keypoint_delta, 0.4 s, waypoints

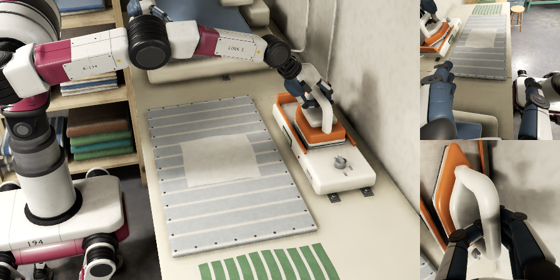R 283 761 1154, 64 76 13, 75 -65 15, 0, tips 0 -4 142, 23 -2 143, 0 7 146, -23 -2 143. L -211 678 1428, 30 59 -75, -95 14 -27, 126, tips 0 76 145, 23 -74 147, 0 -74 147, -23 -74 147. Camera 1756, -2 61 79, 100 4 0

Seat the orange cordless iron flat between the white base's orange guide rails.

R498497499499500501499500501t500496500i500504501m500503500r500503501 L499500500500499500500499500
